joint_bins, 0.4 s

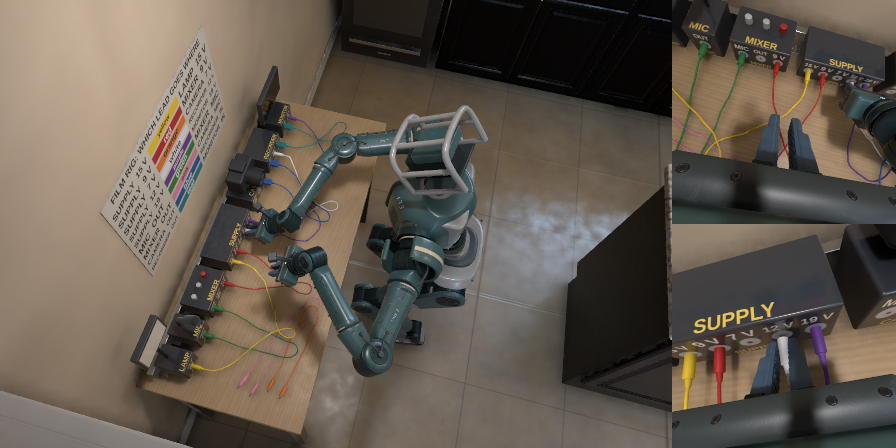R joints 90 -17 -104 57 -129 70 86, 596 153 831, 71 0 -70, 0 -100 0, 11. L joints 140 81 -120 128 -99 75 48, 441 329 985, 61 -1 -79, 0 -100 1, 12. Torso joints 267. Base. Camera 138 848 2429, 10 -44 -89, -97 -25 2

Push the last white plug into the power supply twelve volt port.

127 125 127 118 127 124 124 0 128 128 128 128 128 128 128 27 128 128 128 128
